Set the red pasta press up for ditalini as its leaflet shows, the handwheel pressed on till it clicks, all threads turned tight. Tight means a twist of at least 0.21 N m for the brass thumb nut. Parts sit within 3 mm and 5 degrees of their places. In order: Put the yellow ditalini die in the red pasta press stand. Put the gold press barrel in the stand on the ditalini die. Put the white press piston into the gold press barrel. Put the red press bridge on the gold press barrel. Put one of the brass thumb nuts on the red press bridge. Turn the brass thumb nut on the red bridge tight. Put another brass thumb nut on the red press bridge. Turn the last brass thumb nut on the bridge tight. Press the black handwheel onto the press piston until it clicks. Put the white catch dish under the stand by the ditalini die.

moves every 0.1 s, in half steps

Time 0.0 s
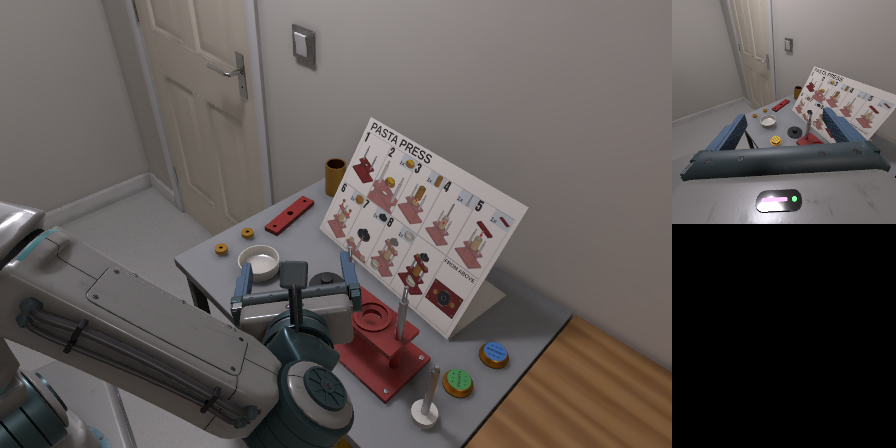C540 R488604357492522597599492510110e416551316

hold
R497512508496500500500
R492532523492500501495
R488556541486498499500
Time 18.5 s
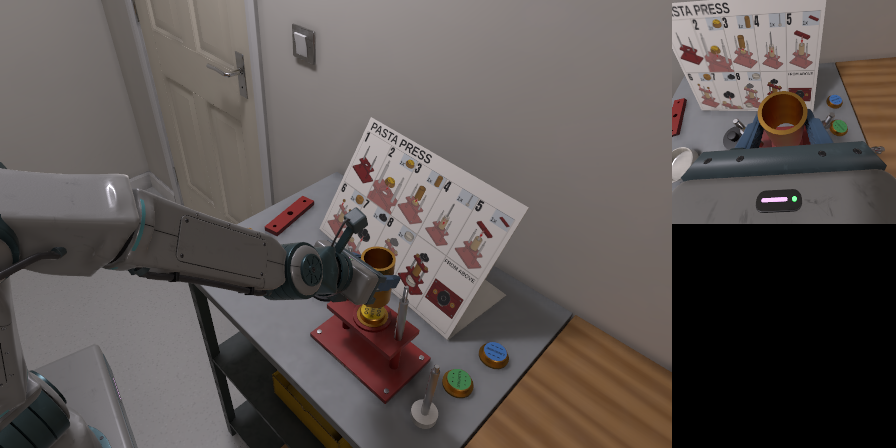C540 R520642390559557557570500428055e428554318

R500536502
R498524500
R498514498
R498506498
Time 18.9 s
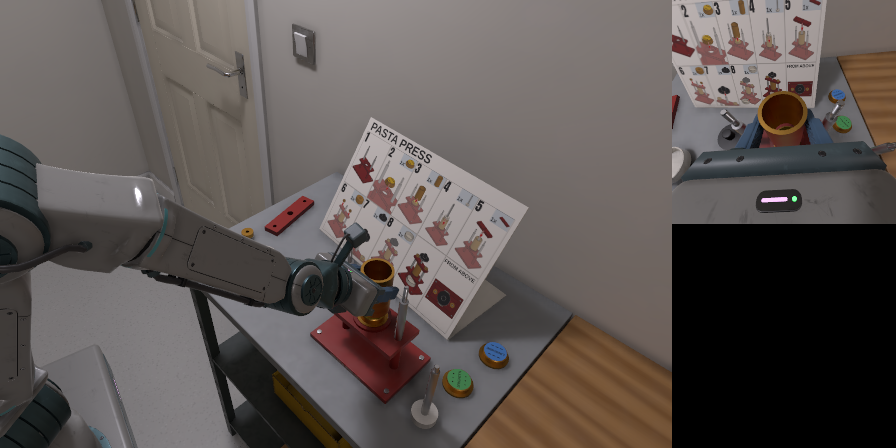C540 R521648391559557557569501428055e431555322

hold
hold
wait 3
R500502498
R498508498
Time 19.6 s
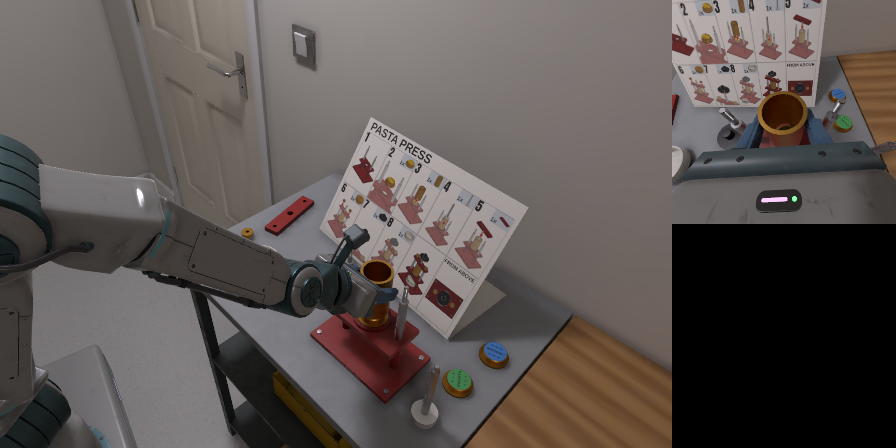C540 R521649391559557557569500428055e431555322

R498514500
R498514500
R500516500
R500518498
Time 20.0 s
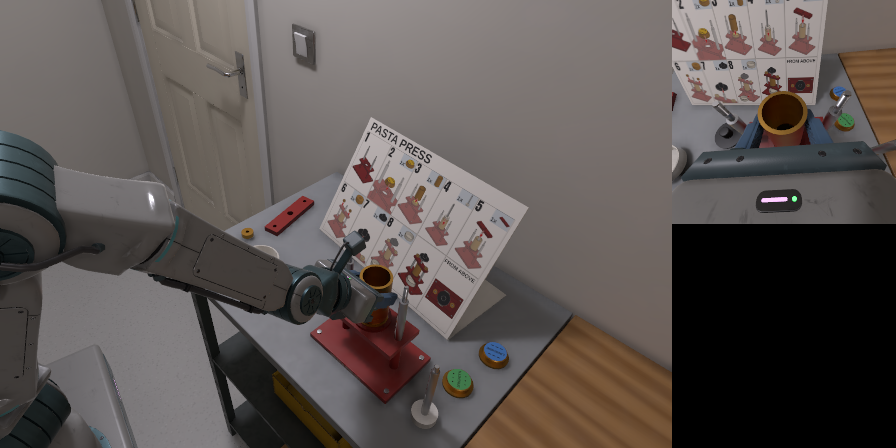C540 R521653391559557557569500428055e433556324

R498512500
hold
hold
hold
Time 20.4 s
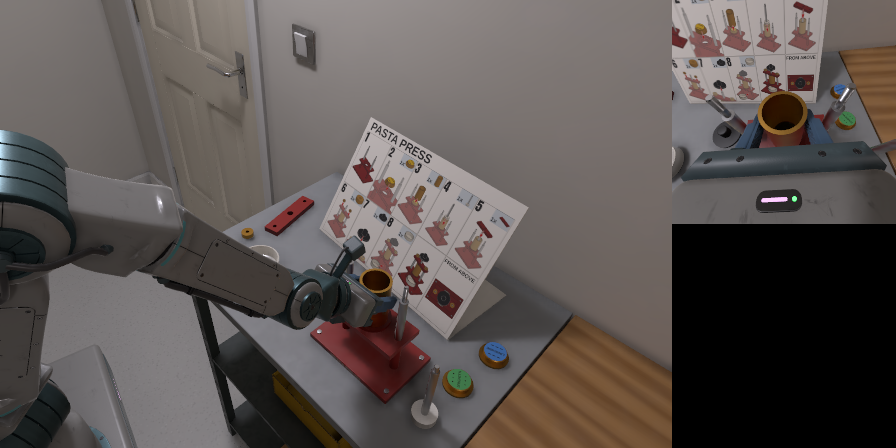C540 R520654391559558557569500428055e434557324

R500500500500500498510
hold
R498502498500500500500
hold
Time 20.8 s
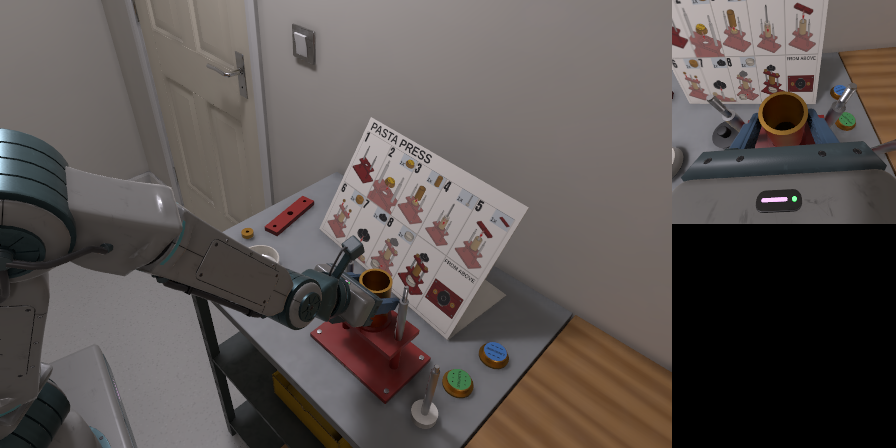C540 R520654391560557557569500428065e434557325

R498498496
R485486487
R471472471
R456464444498502502500
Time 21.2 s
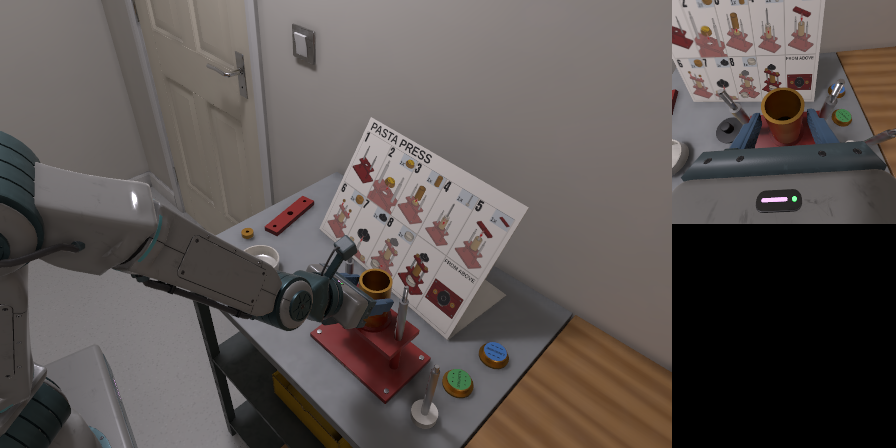C540 R516651387560557557569500427065e429555323

R452466422496504504500
R470480405493508509500
R500494398489510511497
R543506405489512513500
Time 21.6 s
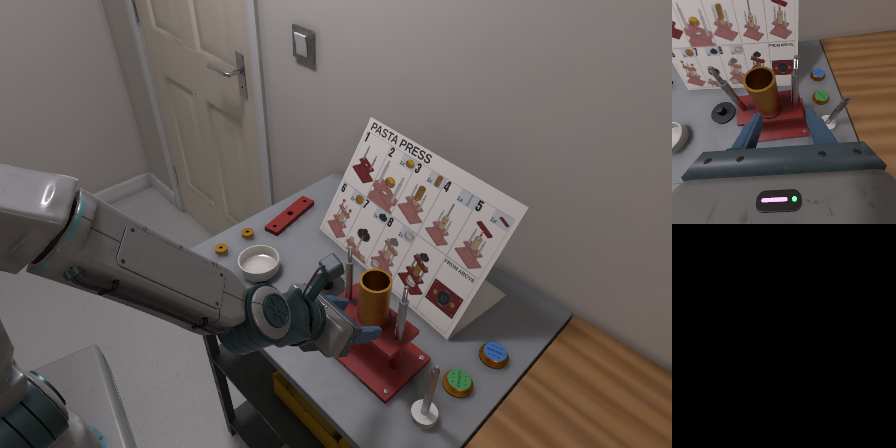C540 R512647367559564550565500424062e414551322

R574514420489512515495
R592520434489512515500
R591520443489512513480
R570514455489512511500
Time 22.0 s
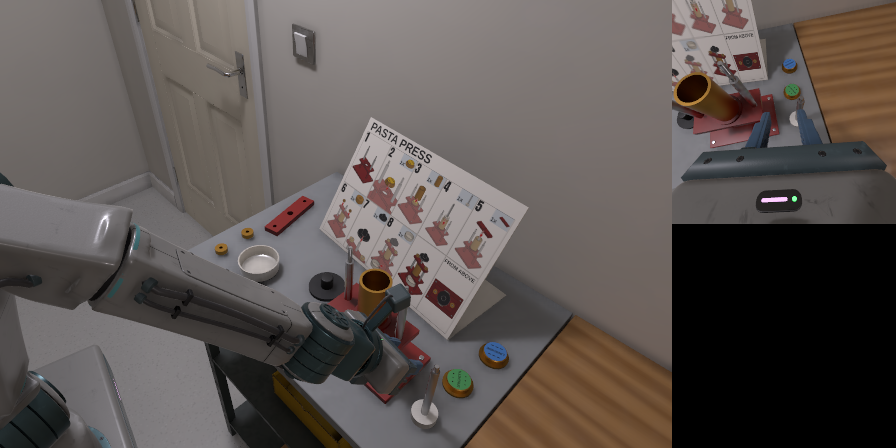C540 R530651354556573540558501419037e427554316

R547508467491510509500
R522502482
hold
R500500498
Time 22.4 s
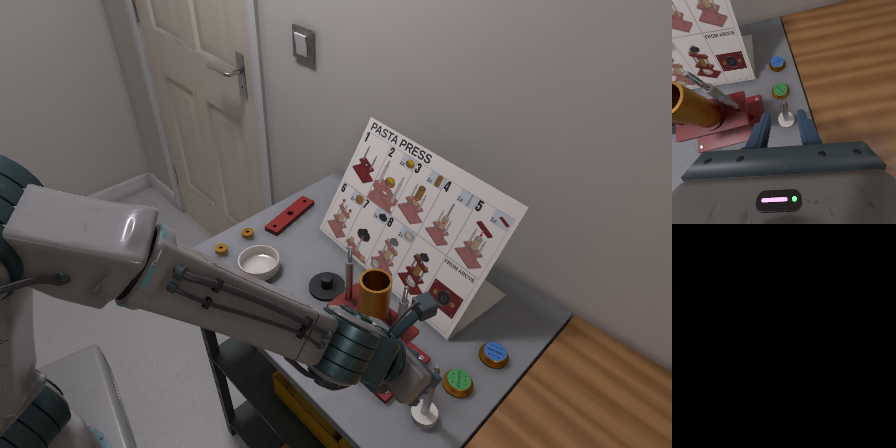C540 R534651350555575536555500417037e431556317

R500500502
R502504504
R511518509
R522534516500500500497
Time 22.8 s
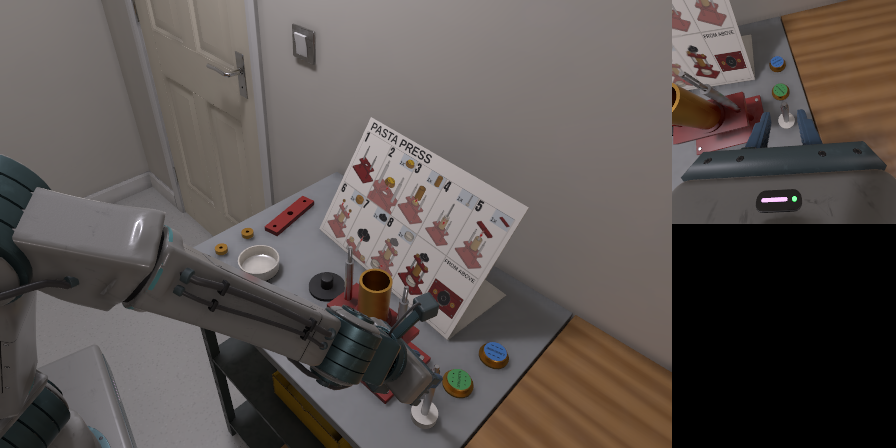C540 R536654352555575536555500417037e433556317

R532550521
R532556523
R524550516
R513538509
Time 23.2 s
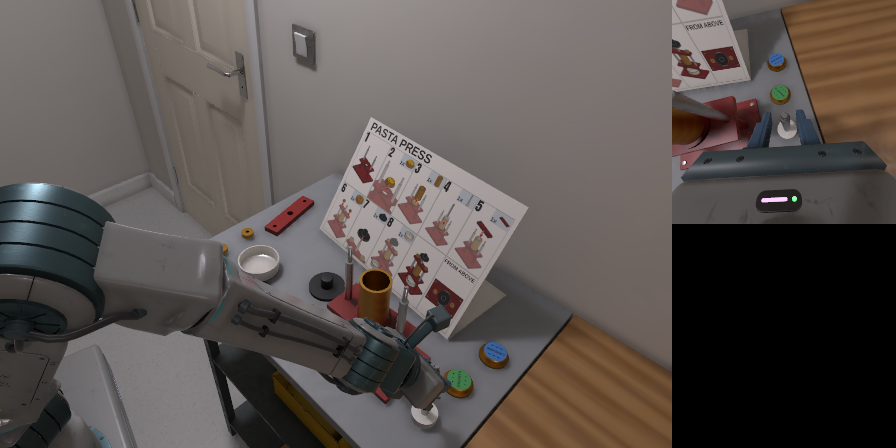C540 R541665355555576536555500417034e444562315

R506520503
hold
R500500500
hold
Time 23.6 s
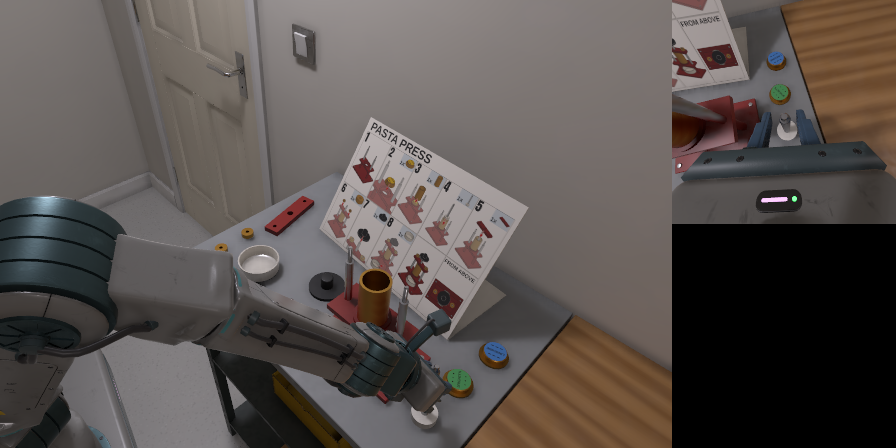C540 R542666356555575536555500417034e447564313

R500500498500500500465
hold
hold
hold
R500496500
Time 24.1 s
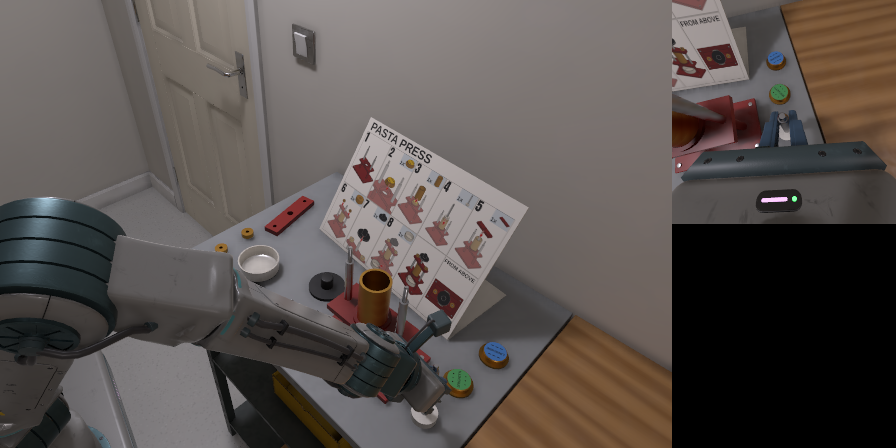C540 R542666356555575536555500417013e447564313

R498474500
R496446502
R485416508
R473398511
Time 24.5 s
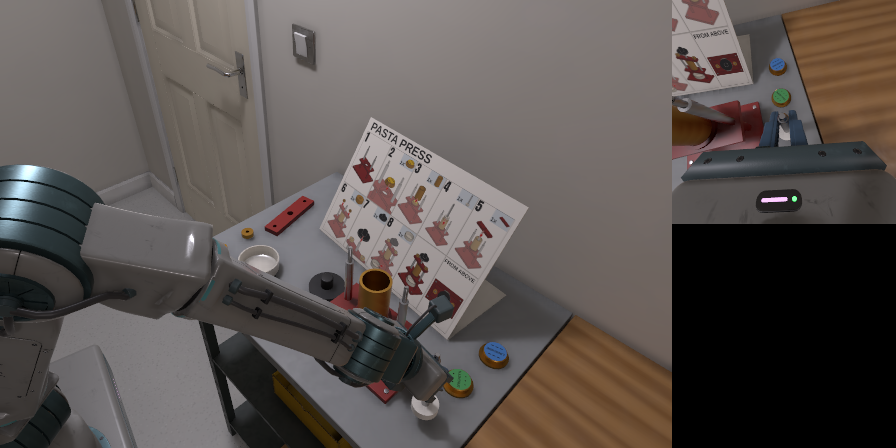C540 R541657356555576536555500417013e440559319

R463390514
R459390516
R460392520
R462392522502498500500
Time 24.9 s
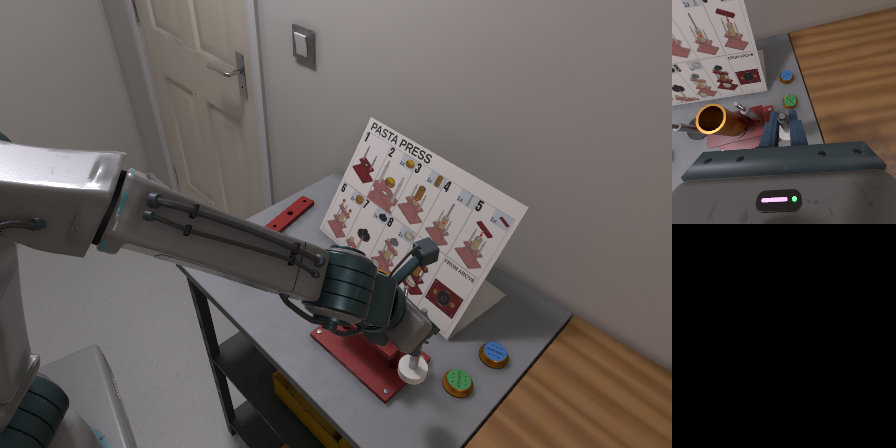C540 R533635359555576536555500417013e422552326

R463392528
R463394534
R465400548500498500500
R468410562
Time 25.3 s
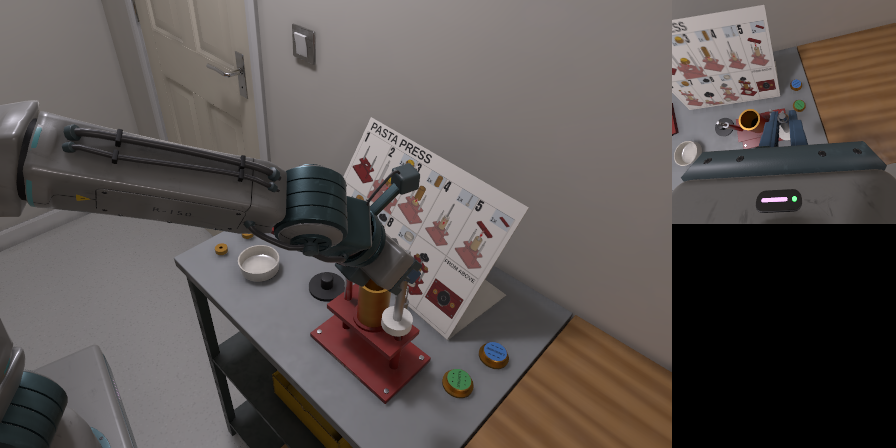C540 R525613367554576537556500417013e409550327

R476436581500496500500
R482468596
R487512594502496500500
R492544575
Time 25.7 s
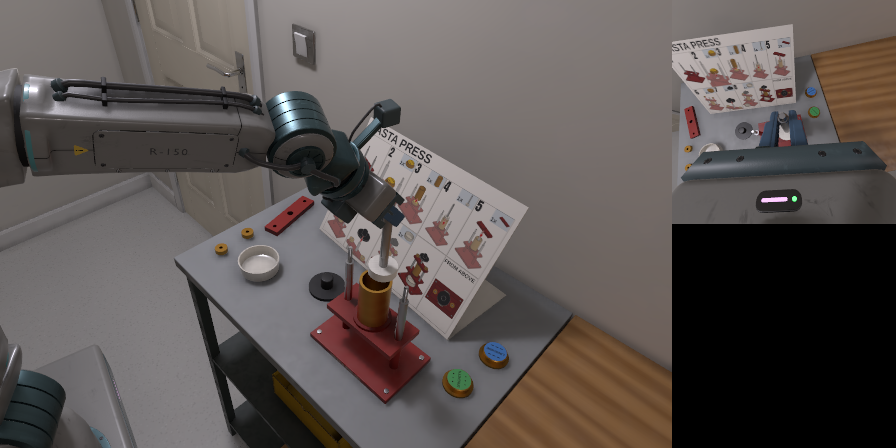C540 R521606385553576538558500419013e409550329

R494550541502498500500
R497540514
R498522500
R500512498
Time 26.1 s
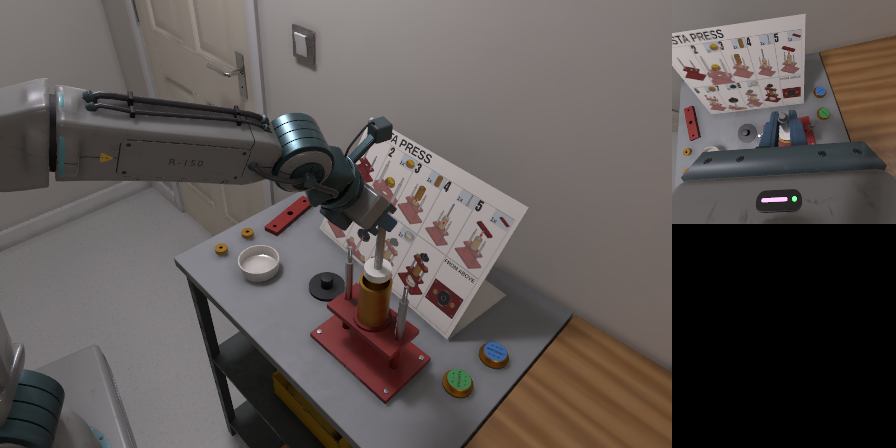C540 R520614390553575539559501419013e411550330

R500504500
hold
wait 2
R498500500
R498502500
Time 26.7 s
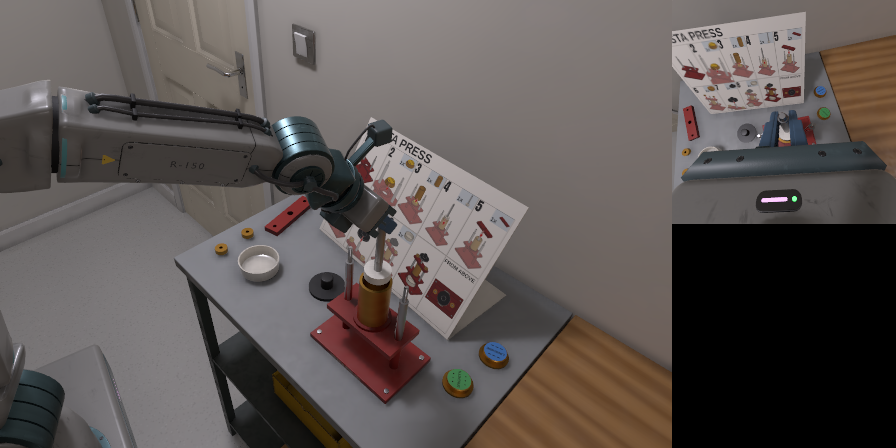C540 R520615390553575539559501419013e412550330

R498508500
R498512500
R500518500
R500524500
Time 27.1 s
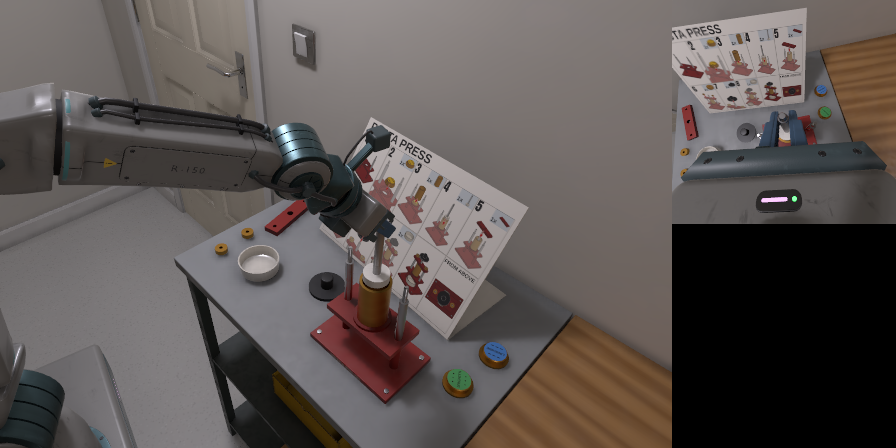C540 R520618390553575539559501419013e412550330

R500534498
R500540500
R500544500
R498544500498500500500
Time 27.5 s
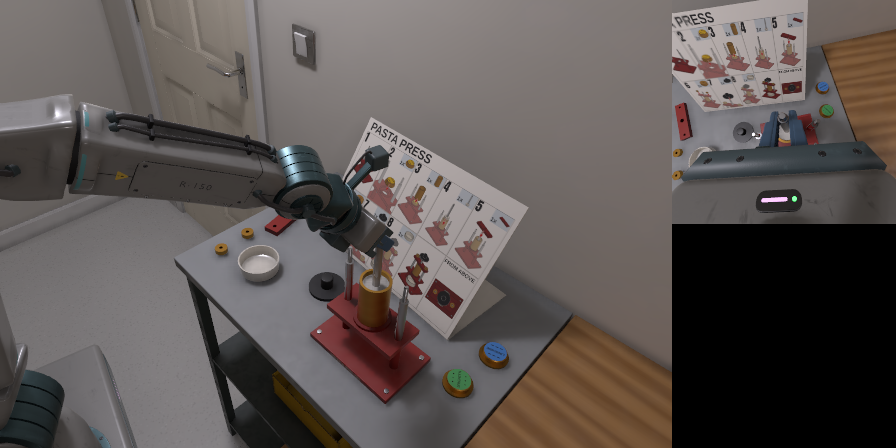C540 R520626390553575539559501419013e414551331

R498544500
R500542498e522504496
R500540498
R500536498
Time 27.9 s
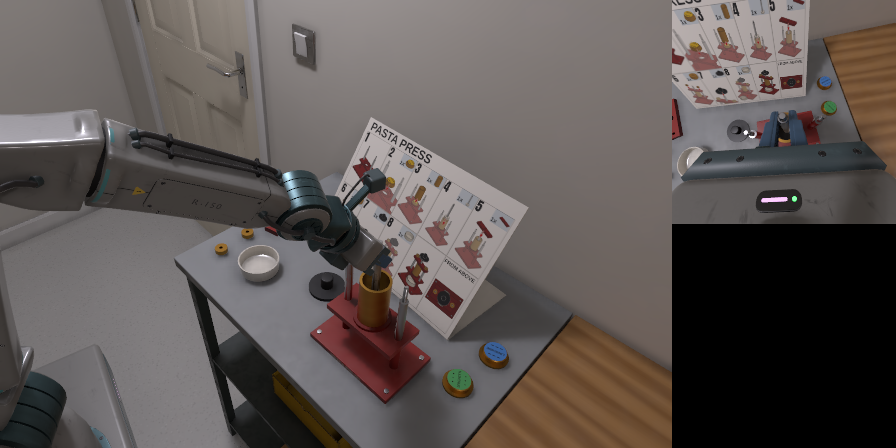C540 R520635390553576539559500419013e418552330

R498522500
hold
hold
R500500500500500500517
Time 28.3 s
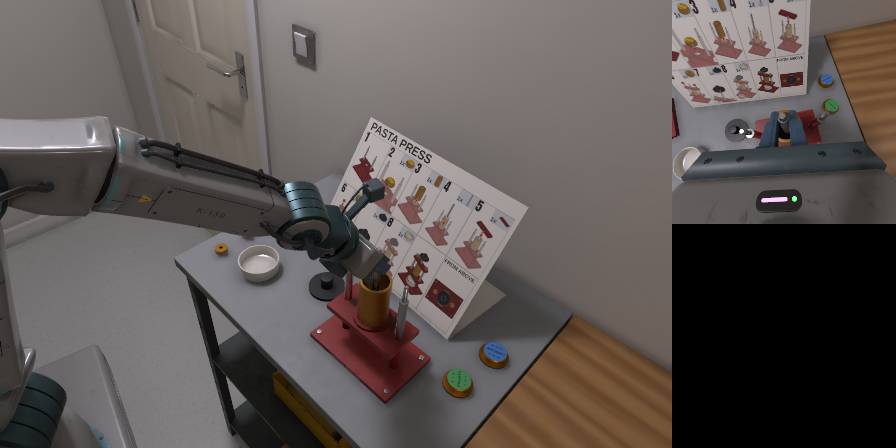C540 R520637390553575539559500419013e420552330

hold
hold
hold
R498498498
R487482491
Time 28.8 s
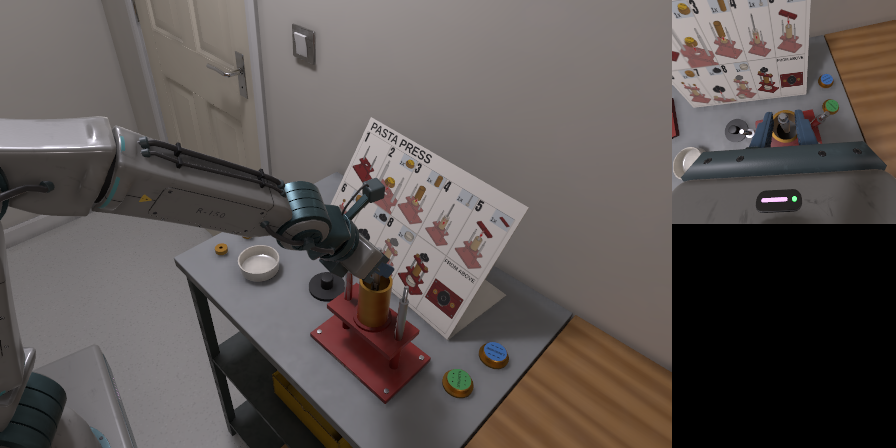C540 R520637390553575539559500419030e420552330

R470464483500498500500
R446452479500494500500
R425456490498488502500
R416484523496480504500
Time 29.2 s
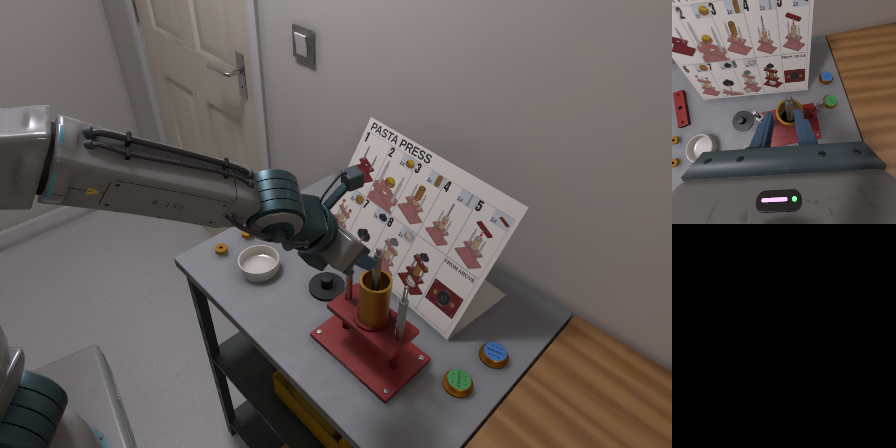C540 R510629387551576541562500422030e406550329

R417514555496474504504
R431540577496476504500
R444550586496480502510
R455552591496484502500
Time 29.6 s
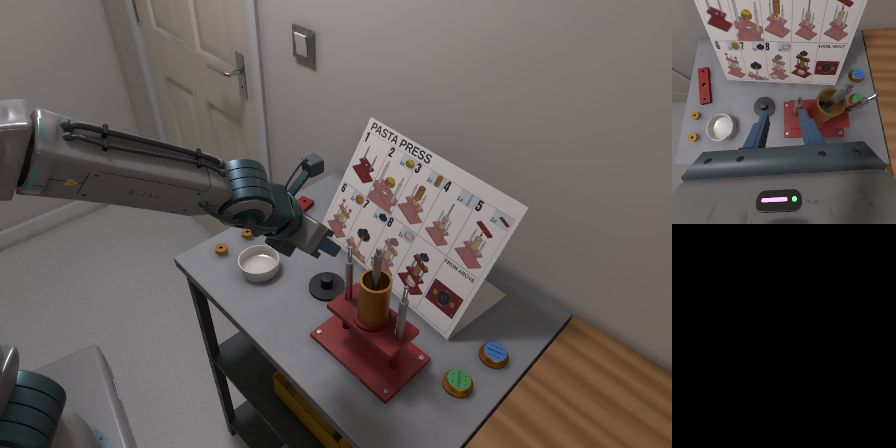C540 R495635401542578546574500432042e405549330

R463552592498488502508
R470544583500492502500
R475538575500494500500
R479532567500496500503
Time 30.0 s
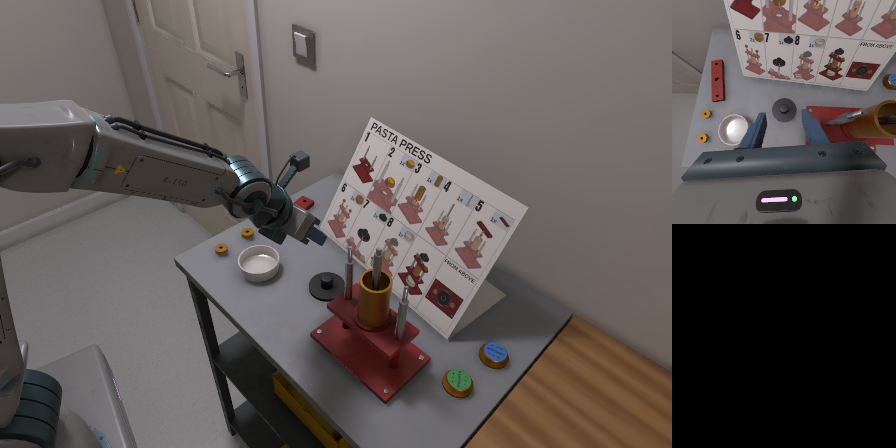C540 R489645418538579548578500437050e415551335

R480530562500496500500
R482530558
R484528558500496500500
R481532568
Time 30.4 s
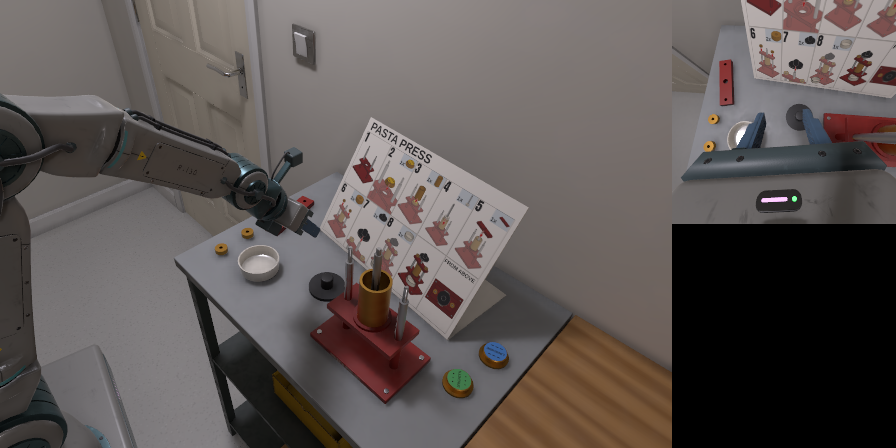C540 R485651431537579549580500440053e418554346

R478542583500496502504
R472548597
R476550599500498500500
R474548597500498500500e482544598
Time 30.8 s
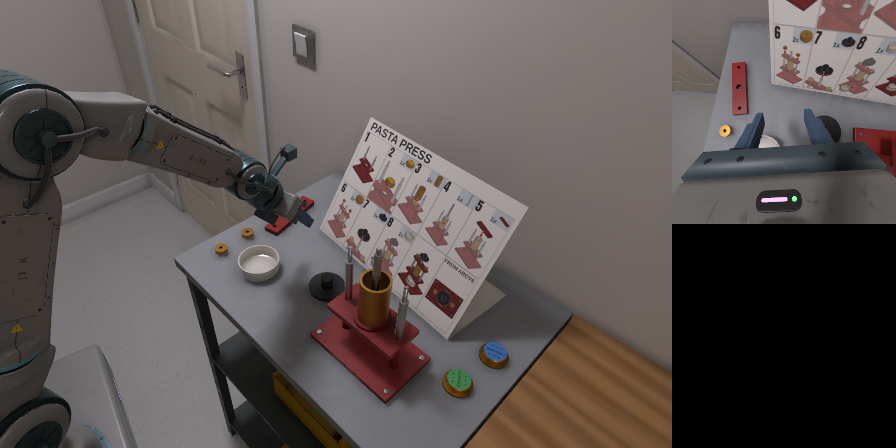C540 R481660449535580549581500441057e418560364

R476548597500496500503e477548595
R476548597e473554593
R476548597e469560592
R475546595500498500500e465564588
